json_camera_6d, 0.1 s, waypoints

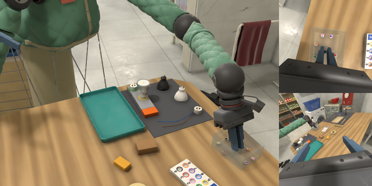R -364 -100 793, 88 46 -8, -35 53 -77, 110. L 293 157 904, 19 96 22, -88 27 -38, 11. Camera 665, 1 -82 -57
{"right": {"position": [-0.364, -0.100, 0.793], "rotation": [0.316, -0.712, -0.627, -0.350, 0.527, -0.775], "gripper": 0.110}, "left": {"position": [0.293, 0.157, 0.904], "rotation": [0.426, 0.120, -0.897, -0.884, 0.266, -0.384], "gripper": 0.011}}

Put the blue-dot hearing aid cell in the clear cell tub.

{"right": {"position": [-0.364, -0.100, 0.793], "rotation": [0.316, -0.713, -0.626, -0.350, 0.526, -0.776], "gripper": 0.110}, "left": {"position": [0.293, 0.162, 0.907], "rotation": [0.430, 0.120, -0.895, -0.884, 0.258, -0.390], "gripper": 0.008}}
